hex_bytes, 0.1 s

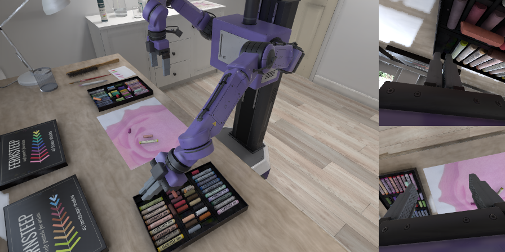R -122 406 874, 0 100 0, 57 0 -82, 94. L -118 539 358, -65 73 -21, 50 21 -84, 8. Camera 581, 0 64 77, 100 0 0

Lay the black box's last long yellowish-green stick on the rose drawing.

80080080080080080000081580380D800800800E75
